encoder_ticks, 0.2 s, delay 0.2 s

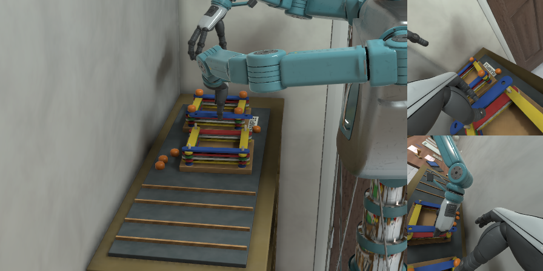R joints 81 50 -59 96 88 -74 -7, 524 -210 282, 1 0 -100, 64 77 0, 96, tips 15 -12 123, 21 106 124, 4 106 125. L joints 86 -1 -98 60 108 -48 -36, 483 -126 120, 0 0 -100, -2 100 0, 9, tips 15 -29 124, 15 -61 125, 7 -45 62. Torso joints 389. Base. Camera 317 1619 834, 11 -91 -41, -99 -12 -1
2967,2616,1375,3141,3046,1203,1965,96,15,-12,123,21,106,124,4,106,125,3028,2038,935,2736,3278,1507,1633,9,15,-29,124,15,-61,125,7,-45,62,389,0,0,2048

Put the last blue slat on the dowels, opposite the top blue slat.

2967,2617,1375,3141,3046,1203,1965,96,15,-12,123,21,106,124,4,106,125,3006,2027,939,2707,3276,1507,1605,0,16,-45,119,18,-47,120,7,-45,63,389,0,0,2048
